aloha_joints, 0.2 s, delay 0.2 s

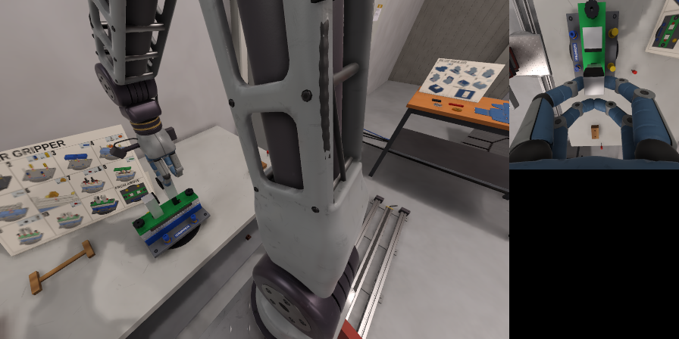R joints -4 9 121 0 50 4, 690 29 214, 0 0 -100, 100 -1 0, 22, tips 18 -18 146, 18 19 146, -18 5 142, -18 -6 141. Torso joints 435. Base. Camera 258 129 564, 51 -54 -66, -73 -69 0
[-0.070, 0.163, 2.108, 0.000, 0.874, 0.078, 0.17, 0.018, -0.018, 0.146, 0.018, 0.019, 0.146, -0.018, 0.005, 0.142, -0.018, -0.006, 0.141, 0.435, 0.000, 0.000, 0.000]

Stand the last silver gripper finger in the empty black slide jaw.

[-0.069, 0.169, 2.117, 0.001, 0.860, 0.077, 0.05, 0.018, 0.004, 0.136, 0.018, -0.012, 0.131, -0.018, -0.012, 0.133, -0.018, 0.011, 0.132, 0.435, 0.000, 0.000, 0.000]
